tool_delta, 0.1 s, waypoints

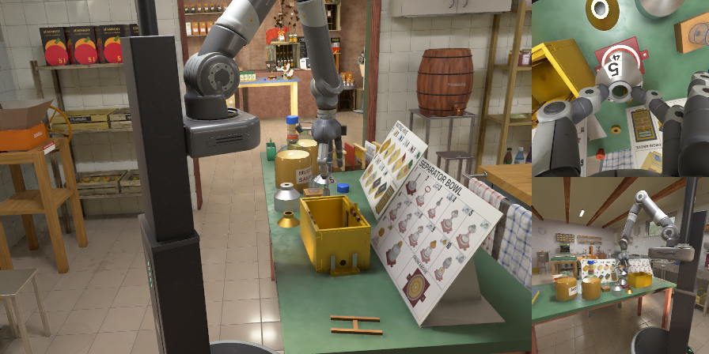R 184 442 1355, 0 100 0, 33 0 94, 31, tips 0 -29 176, 30 106 172, 0 25 178, -30 95 176. Base. Camera 629, -1 32 95, 100 4 0

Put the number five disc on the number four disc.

R498503541500500500486t500507498i500502498m500490497r500500500 B501500500
